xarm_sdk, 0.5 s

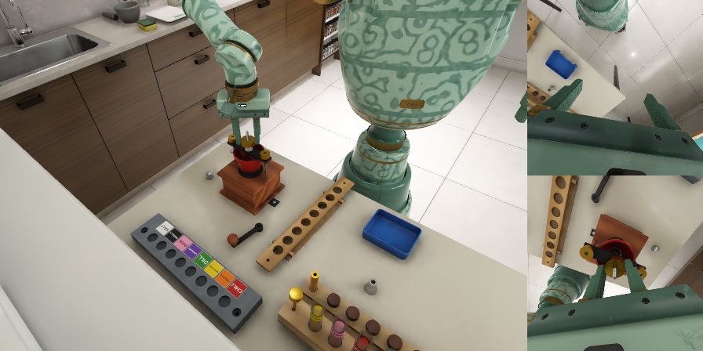R 310 -407 182, 0 1 -100, 8 -100 -1, 34. L 363 181 308, 0 1 -100, 0 100 1, 110. Base. Camera 917 -271 654, -71 -12 -70, -13 99 -4
right.set_servo_cartesian([310.5, -406.6, 181.9, -179.3, 0.2, 4.6])
right.set_gripper_position(265)
left.set_servo_cartesian([362.6, 181.0, 307.8, 179.7, -0.1, 180.0])
left.set_gripper_position(850)
base.move(0.0, 0.0, 0.0)

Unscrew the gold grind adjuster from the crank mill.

right.set_servo_cartesian([311.5, -407.5, 184.4, -179.2, -0.4, 27.3])
right.set_gripper_position(4)
left.set_servo_cartesian([362.5, 180.8, 307.9, 179.7, 0.0, 180.0])
base.move(0.1, 0.0, 0.0)
